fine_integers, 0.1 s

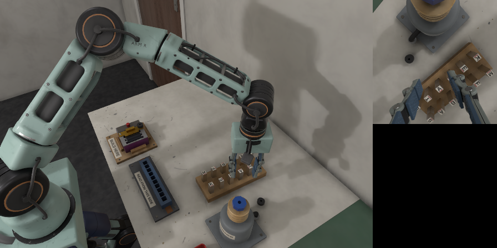R 571 -70 120, -1 2 -100, -91 42 1, 52. Base. Camera 275 -428 779, 23 66 -71, 92 -39 -6
57060,-6999,11996,-16873,26425,307,5169,0,0,0

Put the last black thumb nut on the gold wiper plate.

59277,-10579,8935,-14850,27523,144,5172,-10,-26,-1
